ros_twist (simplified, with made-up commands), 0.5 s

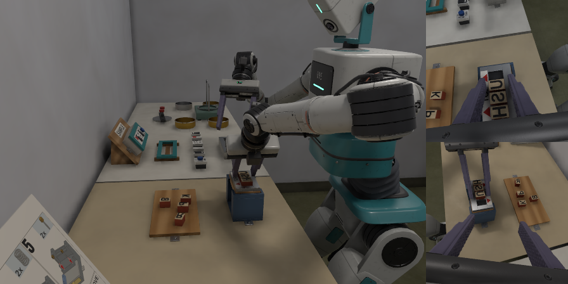R 389 -59 207, 17 65 -74, 97 -26 0, 86. L 365 86 114, 6 -64 -76, -99 -10 1, 43. Base. Camera 456 997 505, 0 -95 -31, -100 0 0

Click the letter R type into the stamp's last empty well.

right_twist: {linear: {x: 0.000, y: 0.000, z: 0.000}, angular: {x: 0.00, y: 0.00, z: 0.00}}
right_gripper: {position: 0.086}
left_twist: {linear: {x: 0.075, y: 0.047, z: 0.090}, angular: {x: 0.00, y: -0.01, z: 0.38}}
left_gripper: {position: 0.046}
cmd_vel: {linear: {x: 0.000, y: 0.000}, angular: {z: 0.000}}
